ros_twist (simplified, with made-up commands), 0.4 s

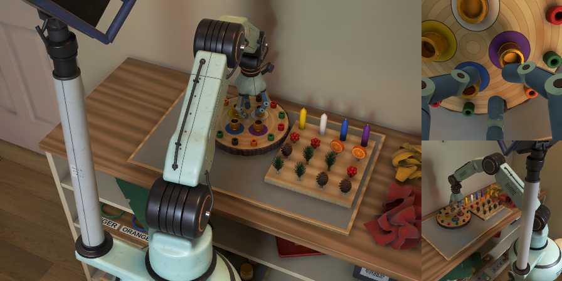R 574 94 111, 1 1 -100, -75 -66 -1, 30, tips 0 -23 146, 21 8 146, -18 16 146. Base. Camera -690 -456 1258, 64 35 -68, 45 -89 -4

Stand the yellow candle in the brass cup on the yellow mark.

twist: {linear: {x: 0.093, y: -0.194, z: 0.059}, angular: {x: 0.00, y: -0.01, z: 0.26}}
gripper: {position: 0.033}
thumb: {thumb_x: 0.000, thumb_y: 0.000, thumb_z: 0.000}
index: {index_x: 0.000, index_y: 0.004, index_z: 0.000}
middle: {middle_x: -0.003, middle_y: -0.003, middle_z: 0.000}
cmd_vel: {linear: {x: 0.000, y: 0.000}, angular: {z: 0.000}}
